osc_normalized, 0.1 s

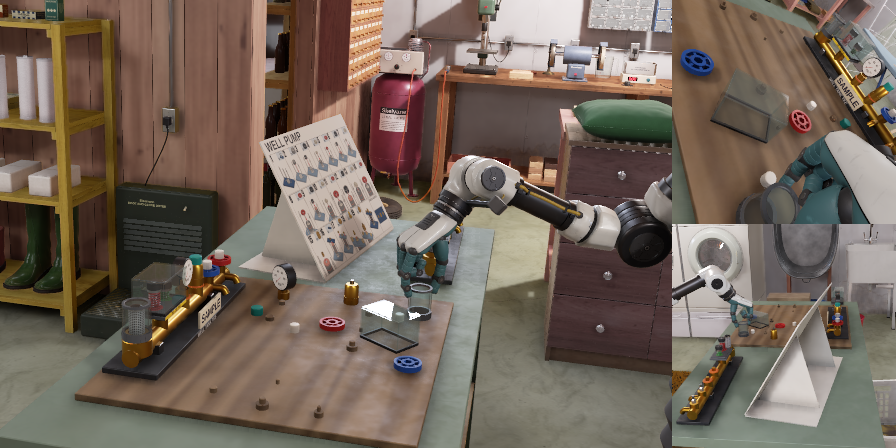R 539 -284 947, 0 1 -100, 93 37 0, 23, tips 16 20 124, 15 73 126, 6 43 74, -10 40 65, -22 39 59. Base. Camera 852 1140 1482, -10 -95 -28, -99 9 4

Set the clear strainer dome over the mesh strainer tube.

[0.005, 0.001, 0.060, 0.000, 0.000, 0.000, 0.85, 0.006, 0.022, -0.013, 0.007, -0.023, -0.013, 0.000, 0.000, 0.000, 0.000, 0.000, 0.000, 0.001, 0.006, -0.009, 0.000, 0.000, 0.000]
